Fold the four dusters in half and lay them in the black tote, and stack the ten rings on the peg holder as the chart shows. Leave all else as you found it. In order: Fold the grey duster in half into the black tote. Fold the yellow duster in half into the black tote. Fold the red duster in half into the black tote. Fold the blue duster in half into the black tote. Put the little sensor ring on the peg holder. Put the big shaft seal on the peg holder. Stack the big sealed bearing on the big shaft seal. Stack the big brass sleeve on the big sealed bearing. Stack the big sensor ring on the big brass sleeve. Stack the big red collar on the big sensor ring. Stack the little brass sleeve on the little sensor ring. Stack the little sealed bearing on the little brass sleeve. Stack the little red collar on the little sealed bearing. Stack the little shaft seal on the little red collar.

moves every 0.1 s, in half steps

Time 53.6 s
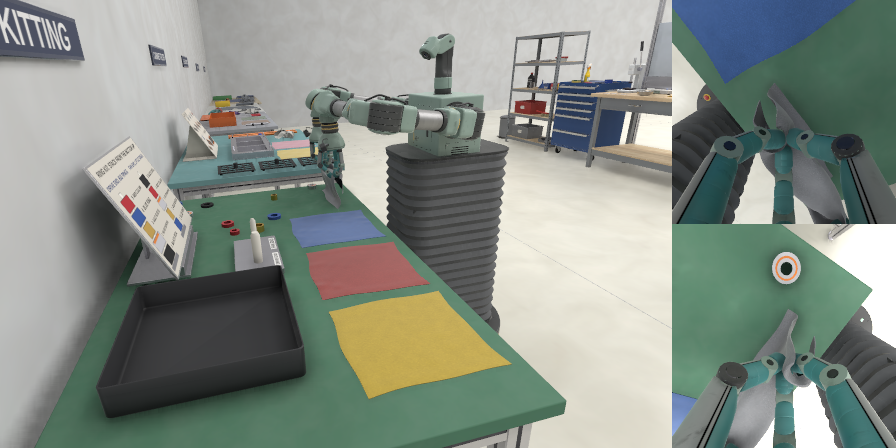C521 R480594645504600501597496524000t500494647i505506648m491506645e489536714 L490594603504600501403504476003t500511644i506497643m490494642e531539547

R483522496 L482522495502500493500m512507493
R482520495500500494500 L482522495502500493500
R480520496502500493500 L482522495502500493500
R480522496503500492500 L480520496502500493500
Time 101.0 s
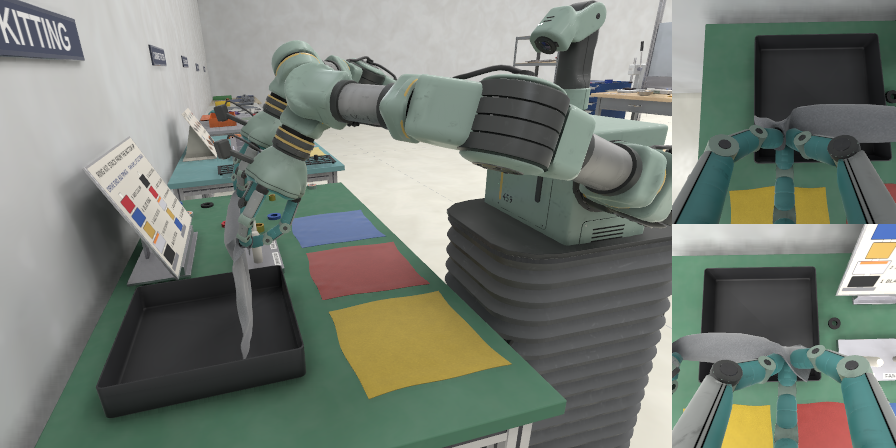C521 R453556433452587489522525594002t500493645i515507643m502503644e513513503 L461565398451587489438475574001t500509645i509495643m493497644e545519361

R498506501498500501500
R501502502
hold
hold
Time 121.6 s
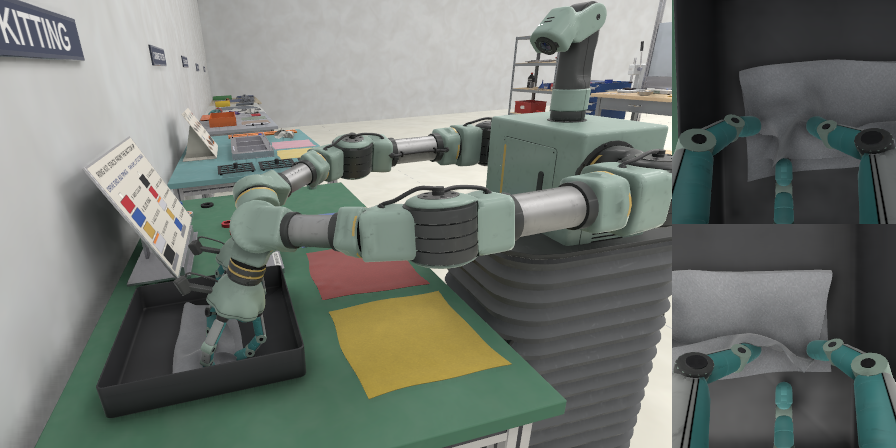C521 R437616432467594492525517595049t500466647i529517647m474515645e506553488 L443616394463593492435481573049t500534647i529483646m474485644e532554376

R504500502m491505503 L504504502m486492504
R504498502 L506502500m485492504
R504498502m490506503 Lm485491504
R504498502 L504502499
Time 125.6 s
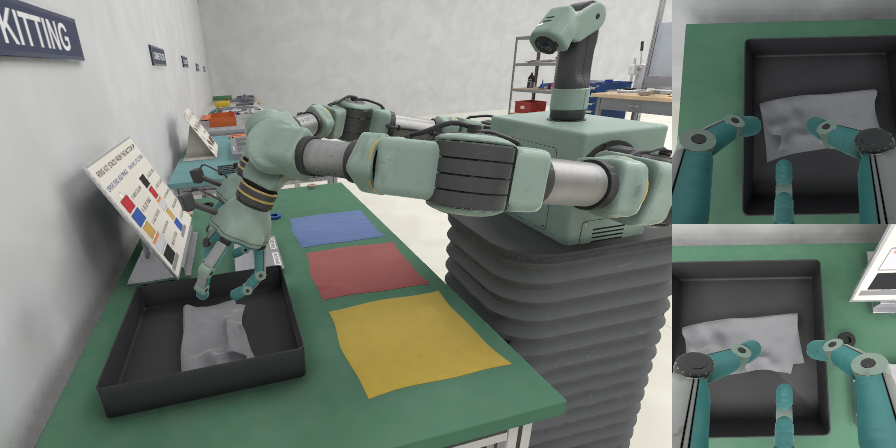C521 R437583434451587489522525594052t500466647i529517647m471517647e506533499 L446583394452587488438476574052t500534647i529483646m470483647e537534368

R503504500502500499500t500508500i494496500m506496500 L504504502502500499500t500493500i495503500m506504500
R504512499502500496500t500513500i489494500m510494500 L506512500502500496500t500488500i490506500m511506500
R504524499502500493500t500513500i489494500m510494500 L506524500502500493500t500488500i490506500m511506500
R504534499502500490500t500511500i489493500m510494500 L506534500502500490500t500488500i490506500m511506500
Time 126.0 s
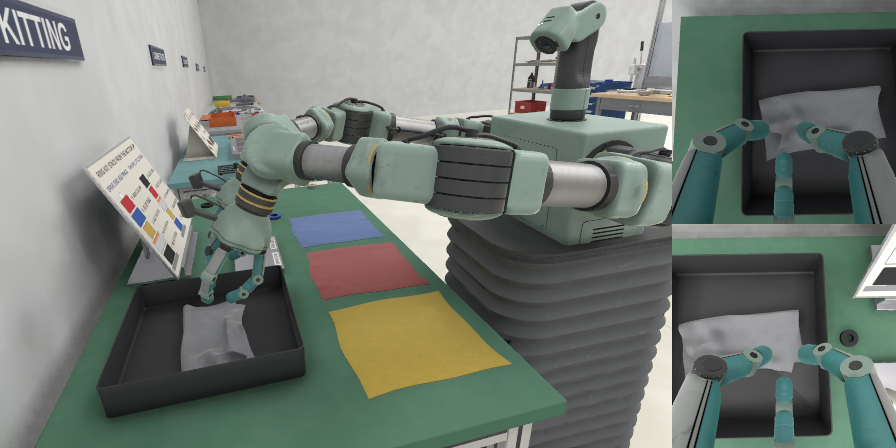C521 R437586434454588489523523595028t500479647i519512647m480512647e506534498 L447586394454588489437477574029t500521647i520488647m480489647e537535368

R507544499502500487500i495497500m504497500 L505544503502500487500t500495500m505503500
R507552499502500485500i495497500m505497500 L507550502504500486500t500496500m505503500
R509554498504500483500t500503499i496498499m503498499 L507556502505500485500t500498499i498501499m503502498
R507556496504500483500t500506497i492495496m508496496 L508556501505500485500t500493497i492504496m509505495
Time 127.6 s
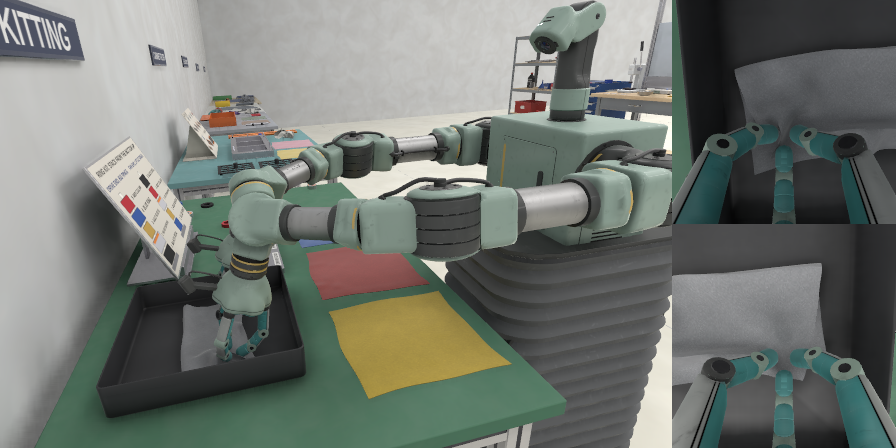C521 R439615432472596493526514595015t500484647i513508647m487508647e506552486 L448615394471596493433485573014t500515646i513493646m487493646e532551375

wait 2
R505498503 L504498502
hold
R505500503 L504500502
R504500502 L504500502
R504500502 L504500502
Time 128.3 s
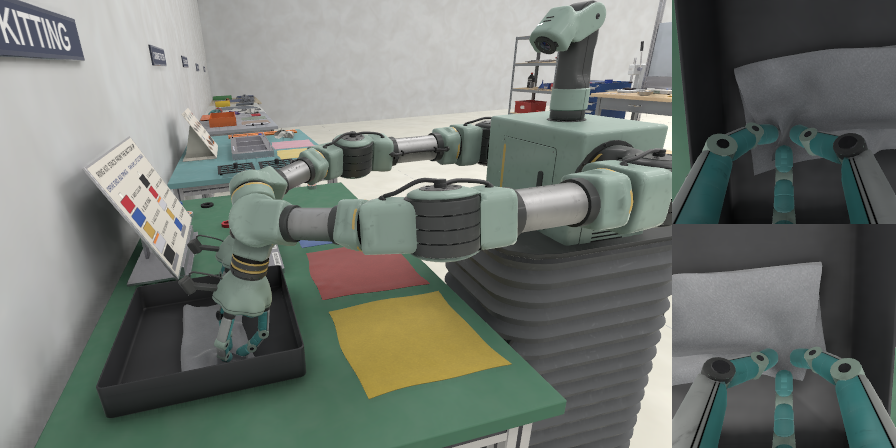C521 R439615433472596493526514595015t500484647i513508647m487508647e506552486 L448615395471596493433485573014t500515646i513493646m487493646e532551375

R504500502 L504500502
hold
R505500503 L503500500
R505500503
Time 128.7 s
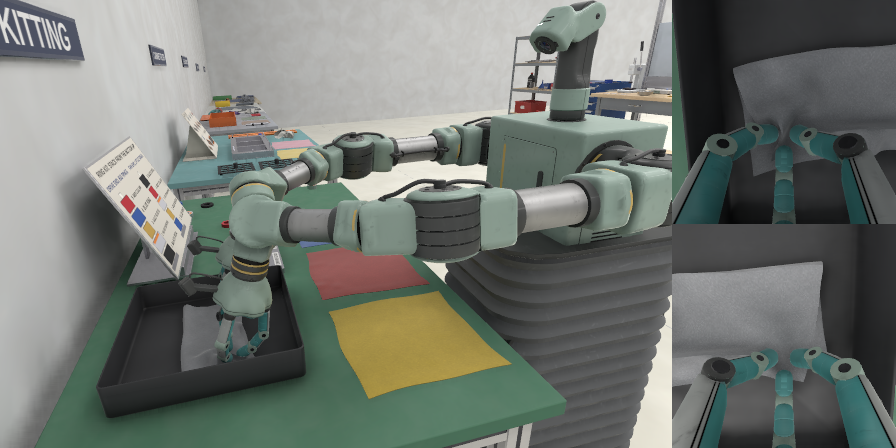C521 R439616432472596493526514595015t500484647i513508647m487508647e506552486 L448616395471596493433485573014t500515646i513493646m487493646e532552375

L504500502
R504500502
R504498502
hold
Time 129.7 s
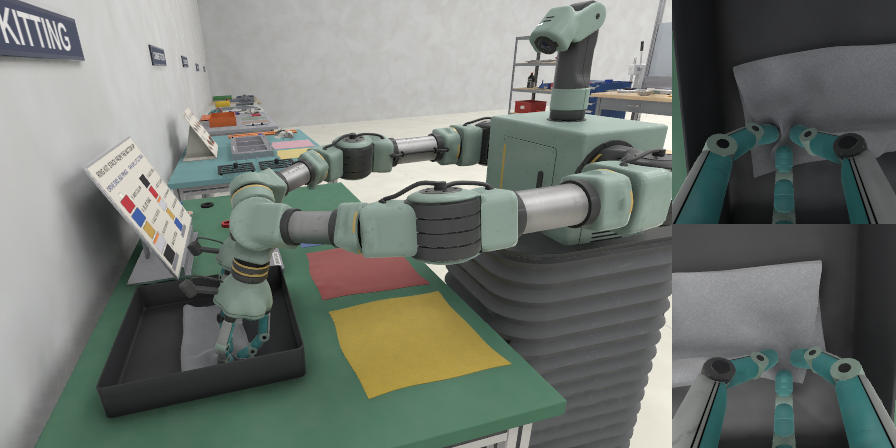C521 R438617433472596493526514595015t500484647i513508647m487508647e506553486 L448617394471596493433485573014t500515646i513493646m487493646e532552374

R501500510 L510500494
R499500511 L510500494
R499500511 L512500495
R498500513 L512500492
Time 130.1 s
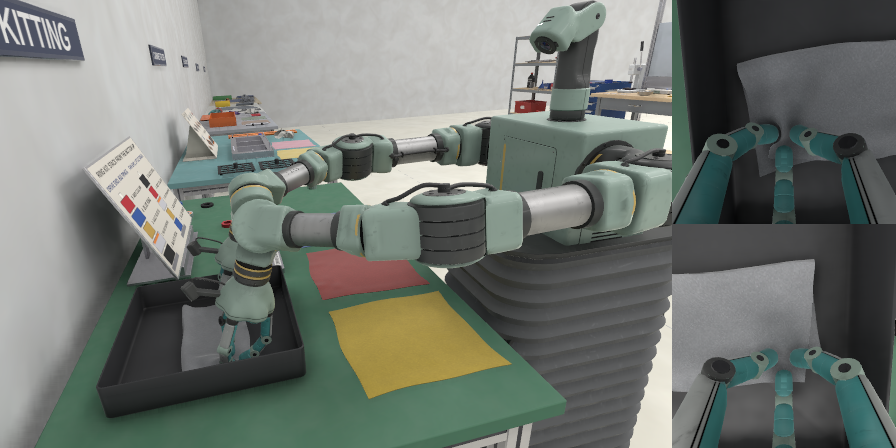C521 R437617435472596493526514596014t500484647i513508647m487507647e506553487 L450617393471595493433485573014t500515646i513493646m487493646e533552372

R499500514 L512500492
R498502513 L511500491
R499502511 L512498492m499498501
R499500511m499502501 L512498492m499496501
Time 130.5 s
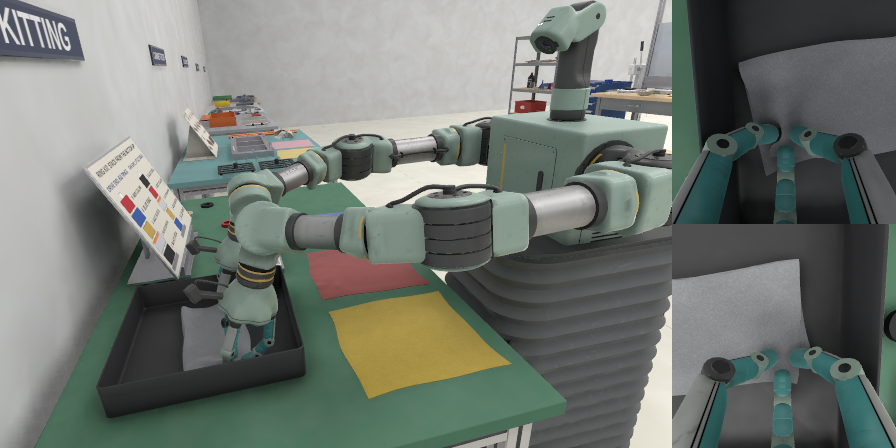C521 R436617436472596493526514595014t500484647i513508647m487505646e506553487 L451617392471595494433485573013t500515646i513493646m487495646e534552370

R499498511m499504501 L509498492
R499500511 L508500493m498495501
R501500510m500505501 L507500496
Rm500505501 Lm498494502
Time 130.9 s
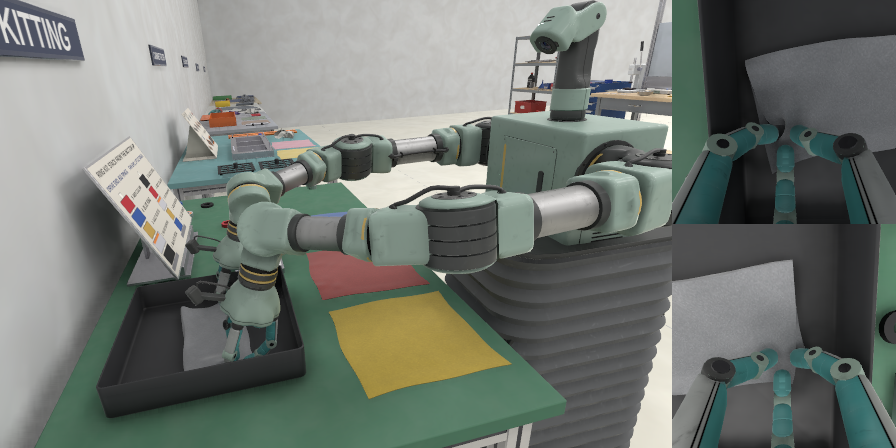C521 R435618438472596493526514595014t500484647i513508647m487506646e506554488 L452617390471595494433485573013t500515646i513493646m488495645e535552368

L504500499
Lm497493503
Rm499505502
Lm497492503
Rm499506502 Lm496492503
R503498503 L504500499
R503496503 L504496499m496491503
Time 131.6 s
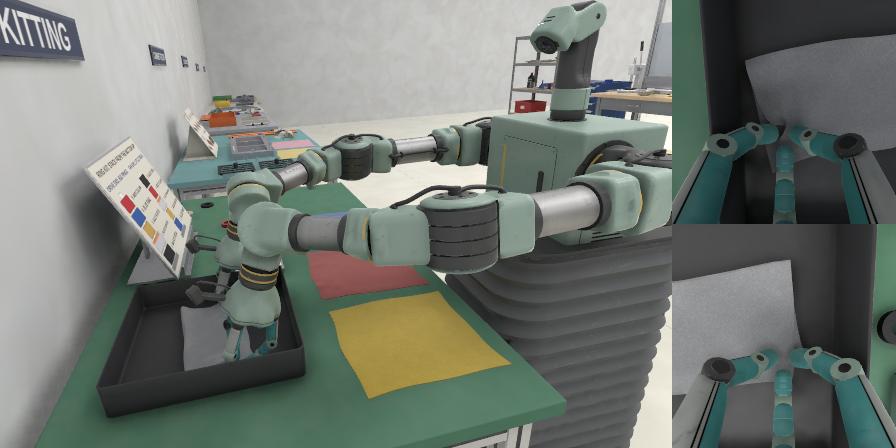C521 R435617438472596493526514595014t500484647i513508647m487507646e506554488 L452617390471595494433485573013t500515646i513493646m488494646e535552368

R503492503 L503492500m496491504
R504486502 L503488500m496492504
R506480500 L503482503m496494503
R507474499m499500500 L504476505
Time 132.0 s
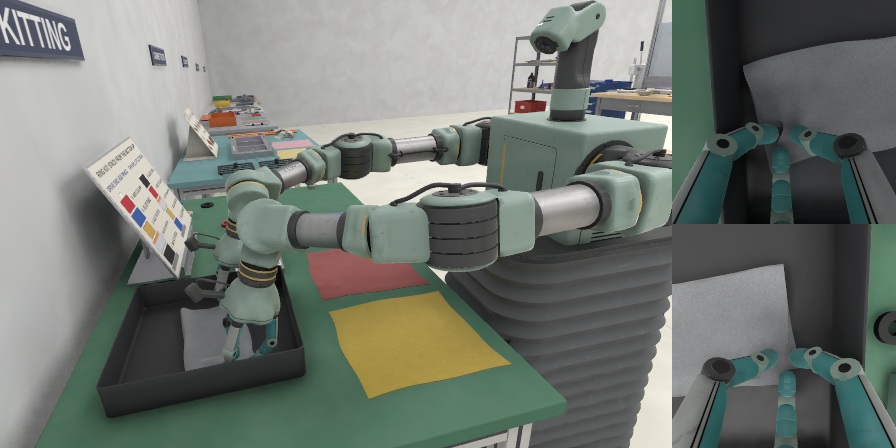C521 R435616438472596493526514595016t500484647i513508647m486512648e506552488 L452616390471596493433485573017t500515646i513493646m485487649e535551367

R507468499m500497499 L502470506m498499500
R509464498500500503500m500496499 L502464506m501505498
R510460499 L502460509500500503500m503506497
R513454502498500504500 L502456509500500506500m503505498
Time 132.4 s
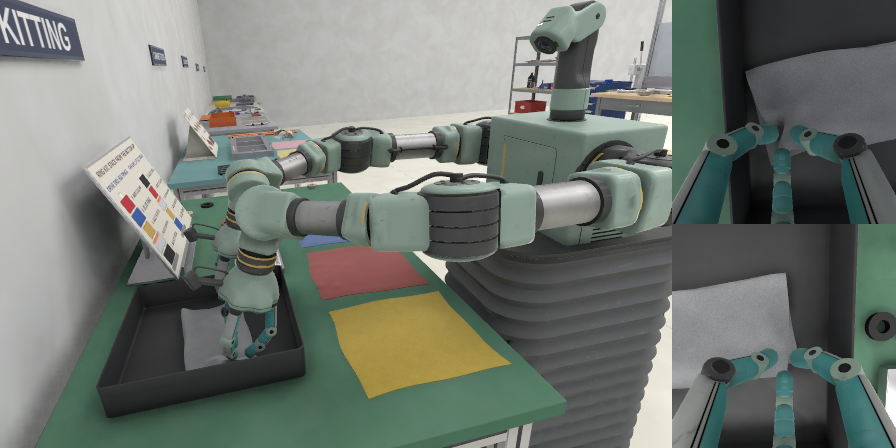C521 R436610437471595493526515595015t500484647i513508647m486508647e506549489 L452610391471595493433485573017t500515646i513493646m485490648e535547368

R515450502498500507500 L502450509498500507500
R518444500498500510500 L504444507497500508500
R520442501496502511500 L502440509497500508500
R520438501496502511500 L502440509496500511500
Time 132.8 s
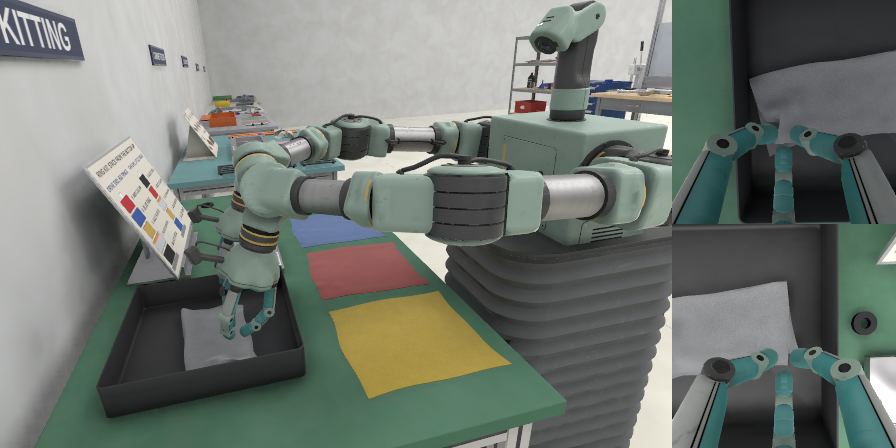C521 R438600437465594492525517595015t500484647i513508647m486508647e505542495 L452600392466594492434483573015t500515646i513493646m487492647e536541366

R520442501497500508500 L502442509498500510500
R516448500498500507500 L502450509498500510500
R514458501498500507500 L502458506498500507500
R511468501 L502468506
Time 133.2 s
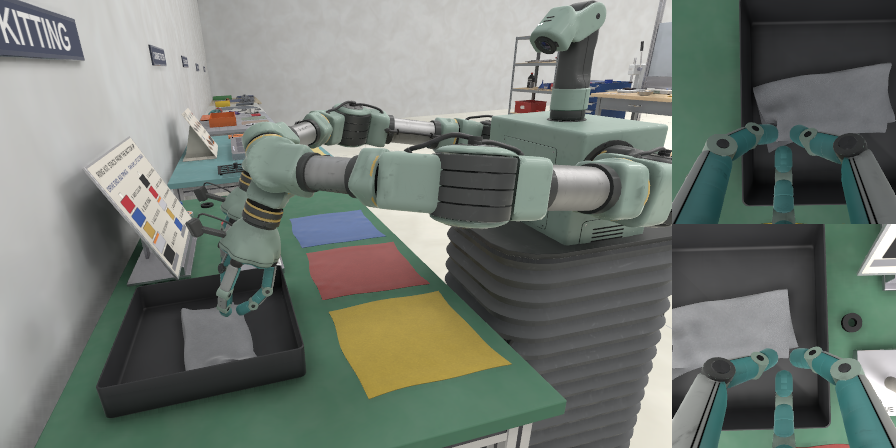C521 R441591437460591491525520595015t500484647i513508647m486508647e505536500 L452591394460591491435480574015t500515646i513493646m487492647e538536365

R508476501498500504500 L503476503500500503500
hold
R504494502
hold
hold
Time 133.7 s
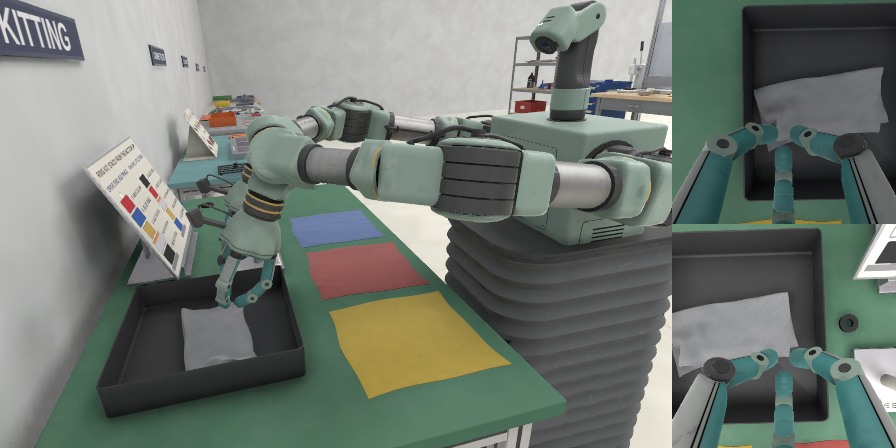C521 R441588437459591490525521595015t500484647i513508647m486508647e506534501 L452589394459591490436479574015t500515646i513493646m487492647e538535365

Lt500496500i495502500m495498499
Lm494497500
Li496502500m494497501
Li496502500m492496502
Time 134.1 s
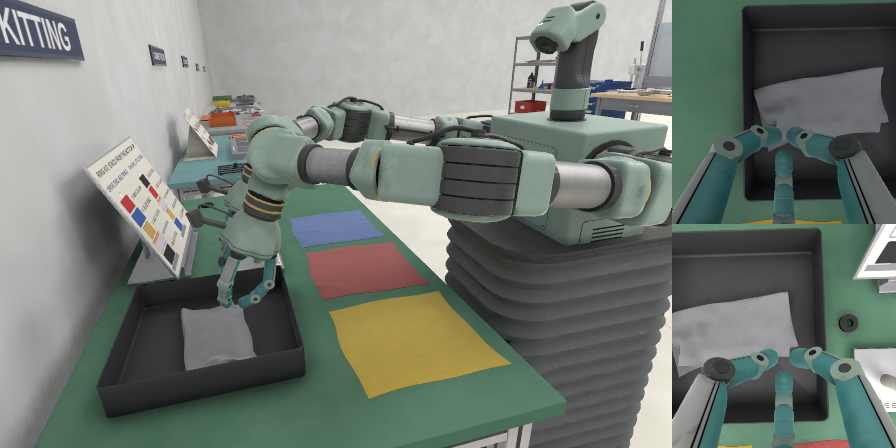C521 R441588437459591490524521595015t500484647i513508647m486508647e506534501 L452589394459591490436479574013t500512646i509494647m481489647e538535365

Lm492496501
Lm493496501
Lm493496501
Lm493495501
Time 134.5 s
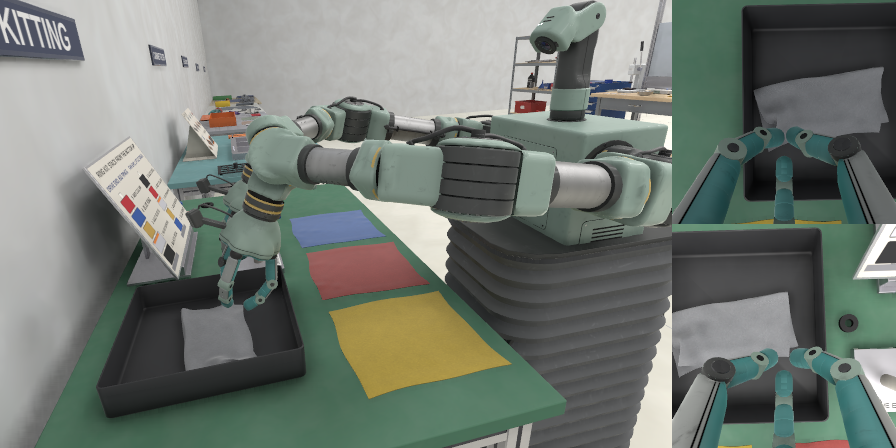C521 R441588437459591490524521595015t500484647i513508647m486508647e506534501 L452589394459591490436479574018t500511646i507496647m472484648e538535365

Lm493496500
Lm493496500
Lm493496500
Lm493496500
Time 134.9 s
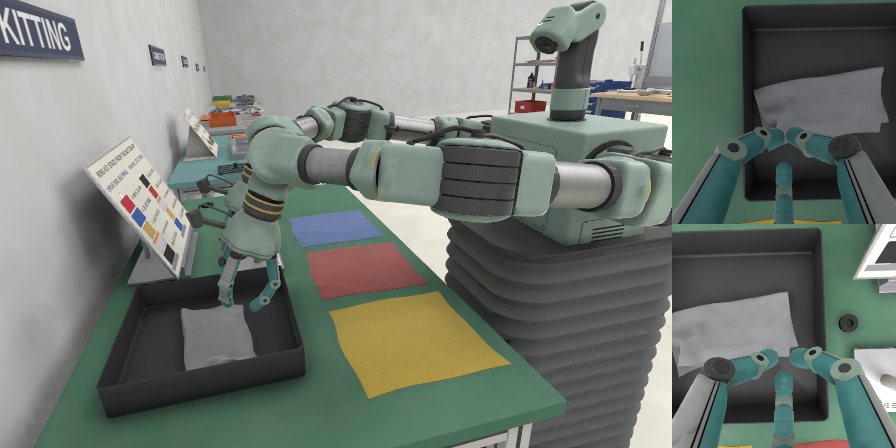C521 R441588437459591490524521595015t500484647i513508647m486508647e506534501 L452589394459591490436479574024t500512646i507496647m464479648e538535365

Lm493496499
Lm493496499
L504502502498500501500m493496499
L504506502497500503500m493496499
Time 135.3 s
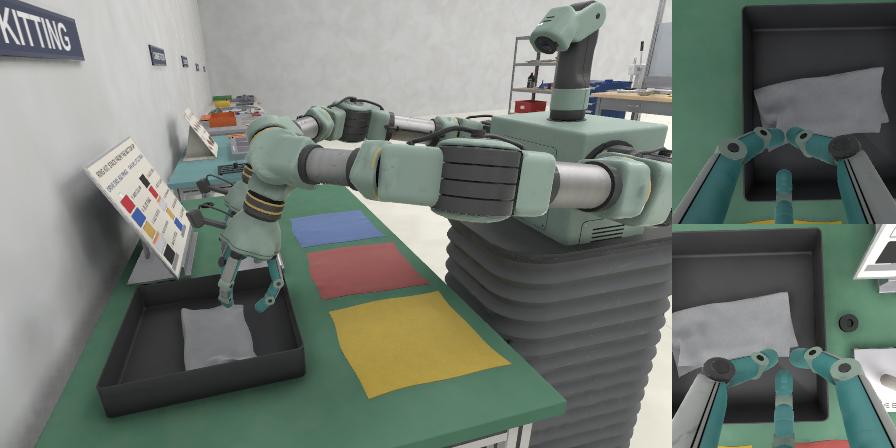C521 R441588437459591490524521595015t500484647i513508647m486508647e506534501 L452589394459591490436479574031t500511646i507496647m456475647e538535365

L504510502494500502500
L503512500
L504512502496500501500
L504512502497500503500m499499500
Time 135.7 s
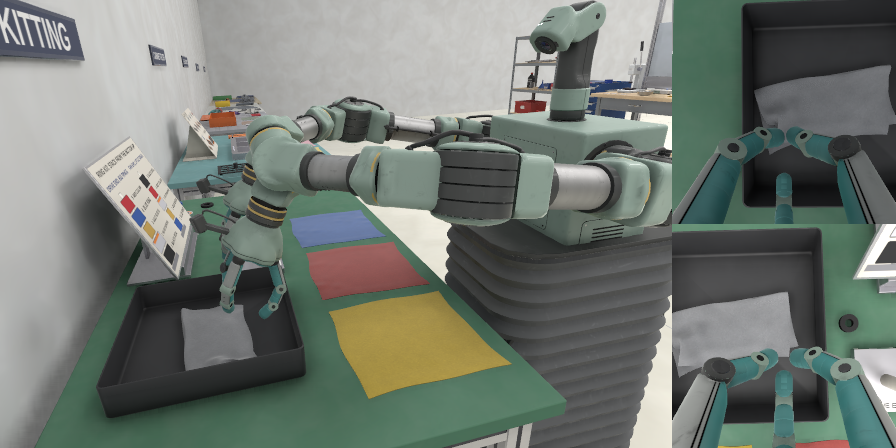C521 R441588437459591490524521595015t500484647i513508647m486508647e506534501 L452592394458590487436481574033t500511646i507496647m452473647e538536365

L504510502497500503500
L504510502497500503500
L503510500497500503500
L503510500494500502500
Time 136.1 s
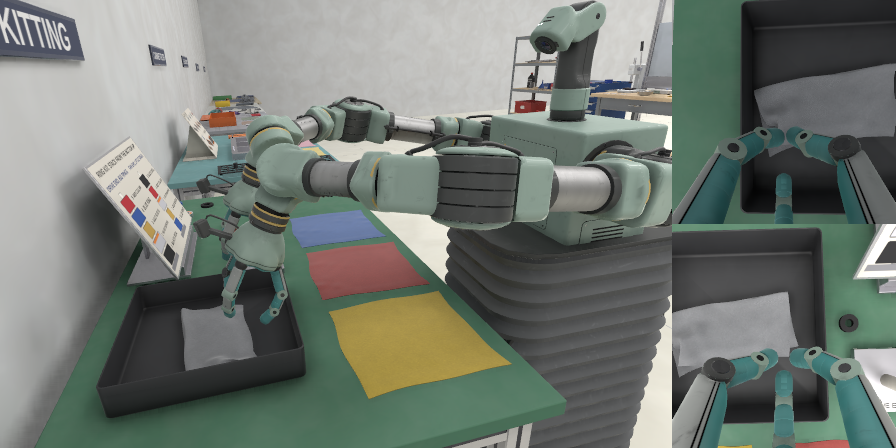C521 R441588437459591490524521595015t500484647i513508647m486508647e506534501 L452594394457589486436481575034t500511646i507496647m452472647e538537365

L503510500
L503510503496500501500
L504512502497500503500
L504512502495502504500
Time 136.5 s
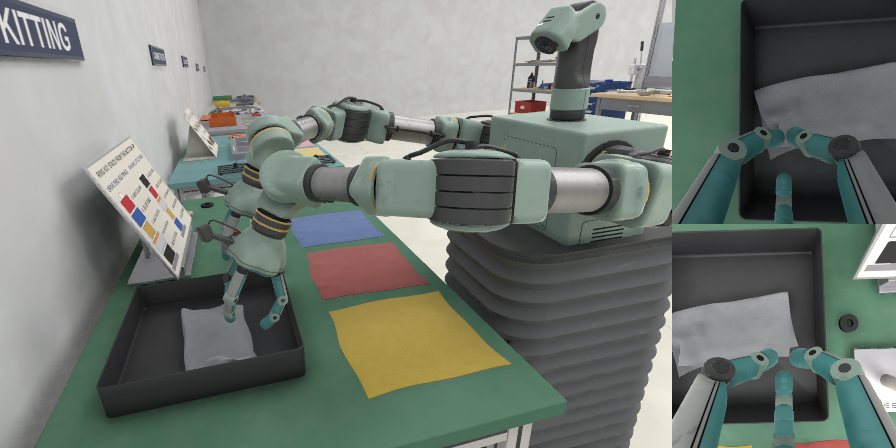C521 R441588437459591490524521595015t500484647i513508647m486508647e506534501 L452597394455588483437482575034t500511646i507496647m452472647e537538365

L504512502
L504510502497500503500
L503510500
L504510502496500501500
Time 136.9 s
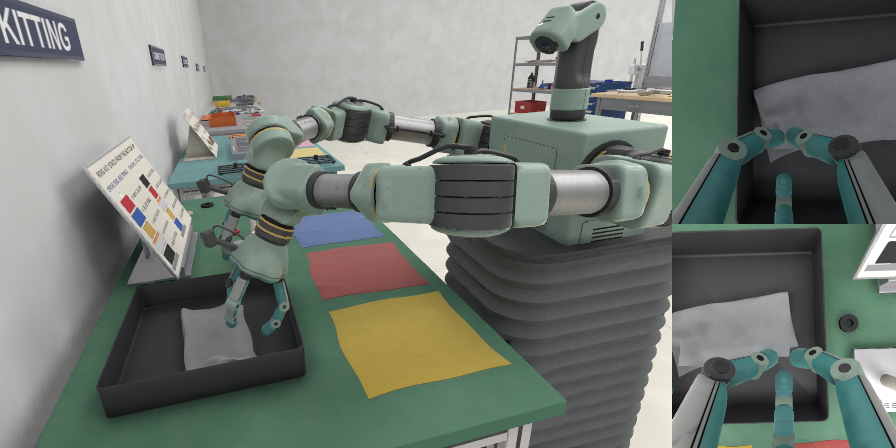C521 R441588437459591490524521595015t500484647i513508647m486508647e506534501 L452599394454587482437483576034t500511646i507496647m452472647e537539365

L503510500
L503510503
L503510500498500501500
L503510500497500503500
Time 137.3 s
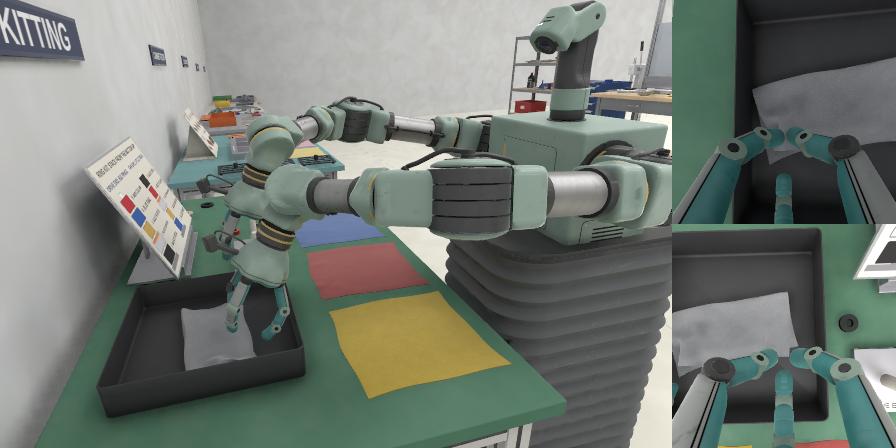C521 R441588437459591490524521595015t500484647i513508647m486508647e506534501 L452601394454587480437484576034t500511646i507496647m452472647e537540365

L503510500
L504510502
L504510502
L504510502
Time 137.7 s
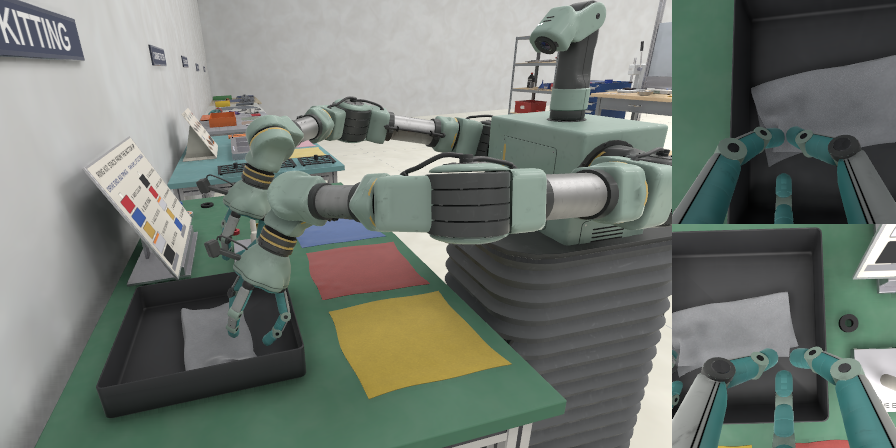C521 R441588437459591490524521595015t500484647i513508647m486508647e506534501 L452604394453586480437484576034t500511646i507496647m452472647e537542365

L503510500
L501510502
L501510502
L503512500
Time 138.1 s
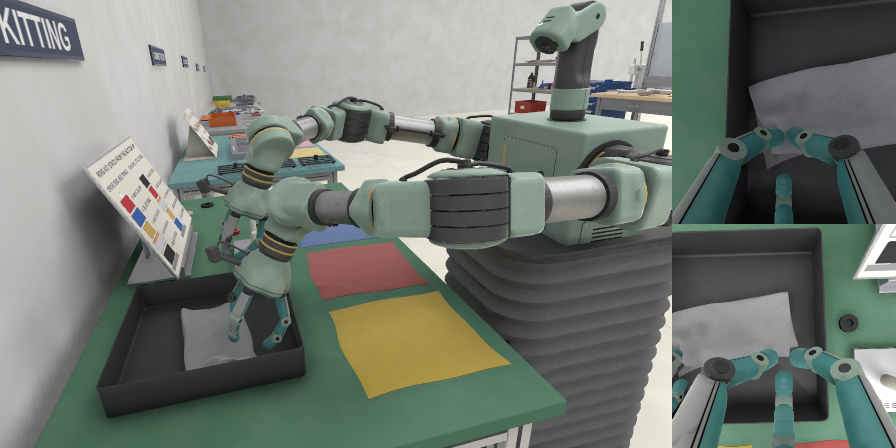C521 R441588437459591490524521595015t500484647i513508647m486508647e506534501 L452606394453586480437484576034t500511646i507496647m452472647e536543365

L503512500
L503512500
L503510500
L504510502
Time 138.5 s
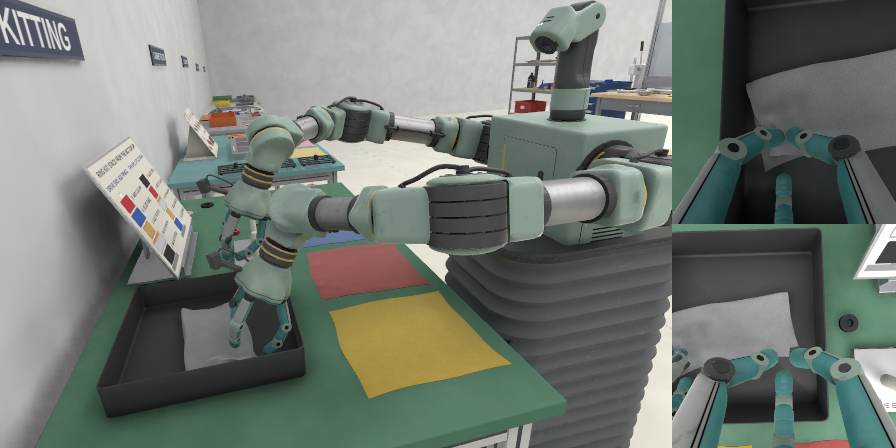C521 R441588437459591490524521595015t500484647i513508647m486508647e506534501 L452609394453586480437484576034t500511646i507496647m452472647e536545365

L504508502
L503510500
L503508500
L503508500
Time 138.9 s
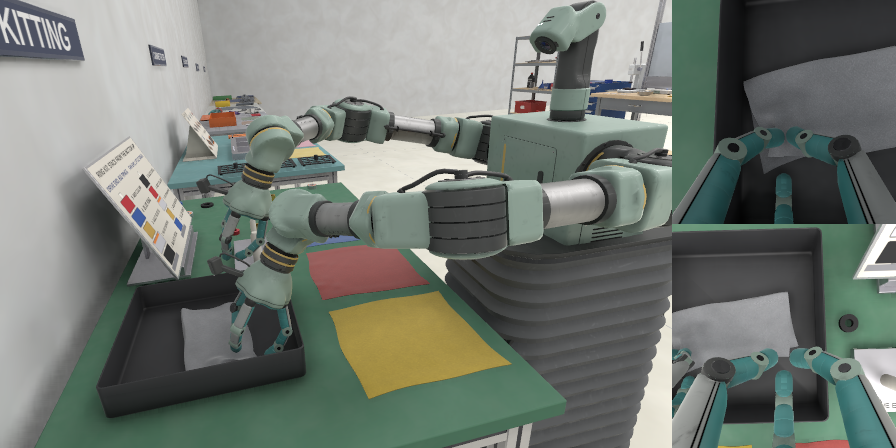C521 R441588437459591490524521595015t500484647i513508647m486508647e506534501 L452611394453586480437484576034t500511646i507496647m452472647e536546365

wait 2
L501500502m498500500
Lm497499499
L502500499m496499499
L499498496m495499499
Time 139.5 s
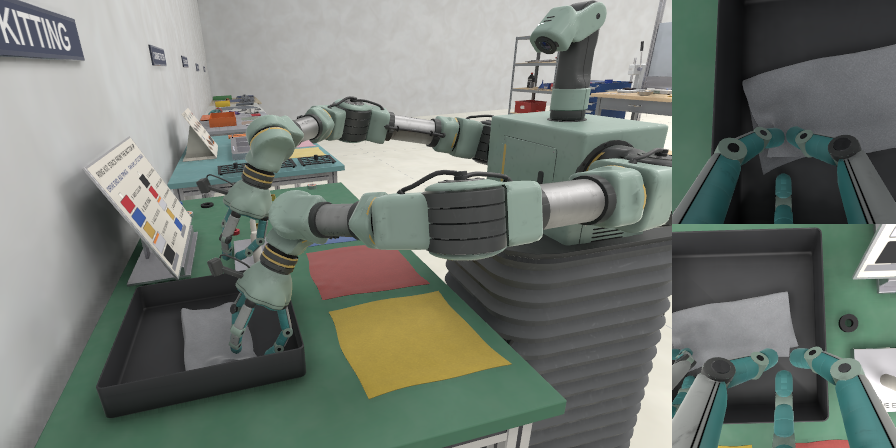C521 R441588437459591490524521595015t500484647i513508647m486508647e506534501 L452612394454586480437484576034t500511646i507496647m452472646e536547366

L498498494m494499500
L496498493
L498498491m498499501
L496498490m501499502
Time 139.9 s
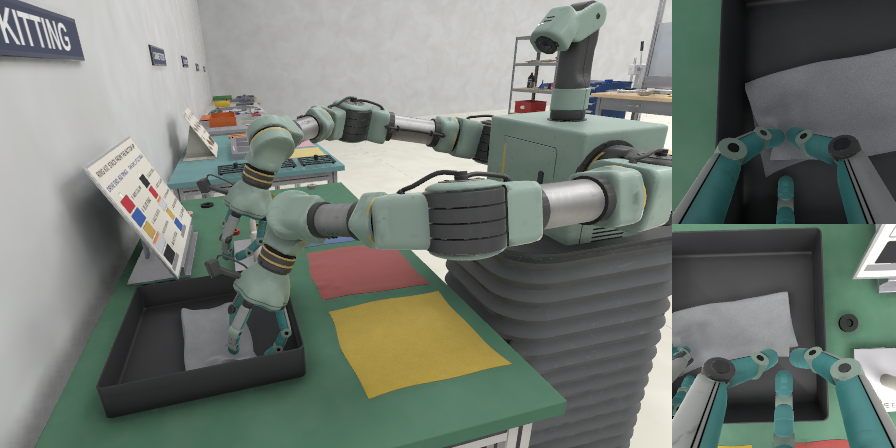C521 R441588437459591490524521595015t500484647i513508647m486508647e506534501 L451611393454586480437484576036t500511646i507496647m448473646e536547365

L494500490498500501500m505498502
L492500491m507497502
L491500492m507497501
L490498495m504498500
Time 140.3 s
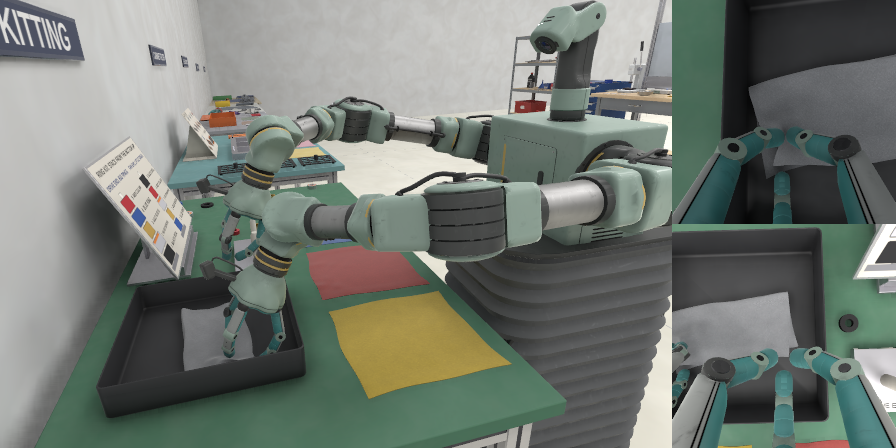C521 R441588437459591490524521595015t500484647i513508647m486508647e506534501 L450612391454586479437485576032t500511646i507496647m456471648e536547366

L489496496m499499498
L490496498m494502498
L490496498
L490496498
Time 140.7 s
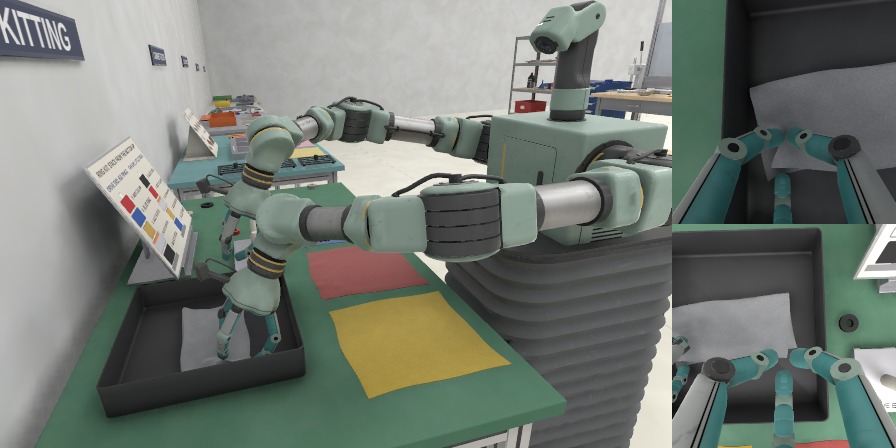C521 R441588437459591490524521595015t500484647i513508647m486508647e506534501 L447612390454586479437484576034t500511646i507496647m453472646e535548367

L489496499m498501500
L489498499m498501501
L490498498m500500501
L492498497
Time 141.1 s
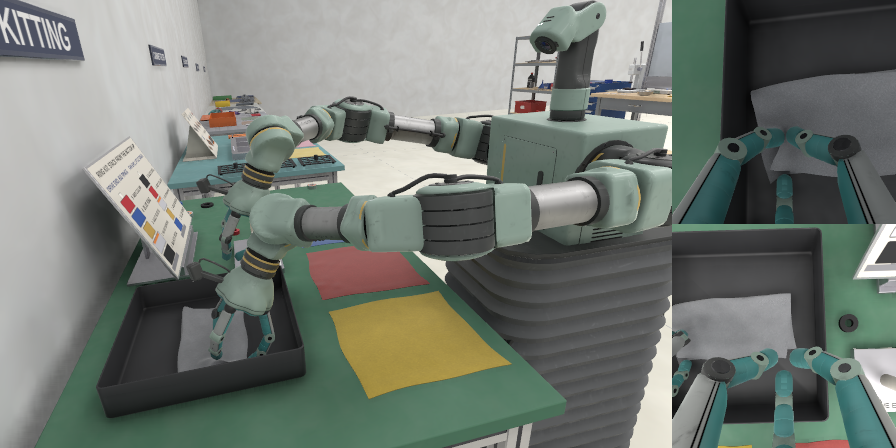C521 R441588437459591490524521595015t500484647i513508647m486508647e506534501 L445611390453586479437484576035t500511646i507496647m451472647e534549370

L492498497m501499501
L493498498m502499500
L494498500
hold
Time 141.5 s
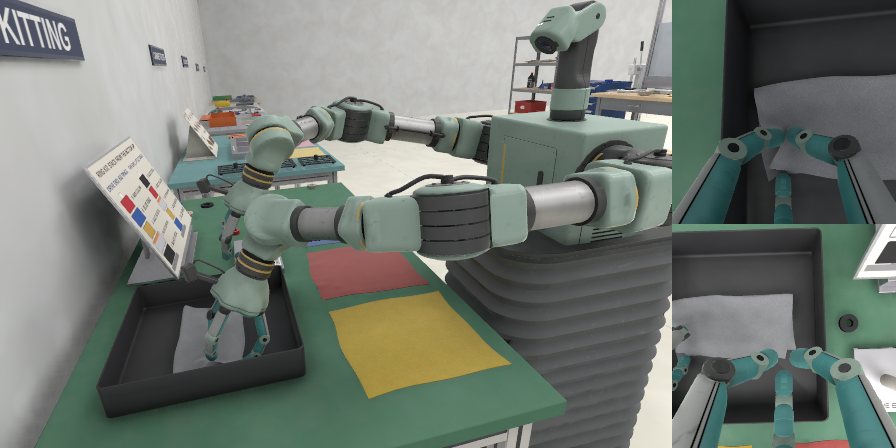C521 R441588437459591490524521595015t500484647i513508647m486508647e506534501 L443612390454586479437485576034t500511646i507496647m453471647e533549371

Lm499500499
Lm497501499
hold
Lm499500500
Lm500500501
hold
Lm500499501
L506496500
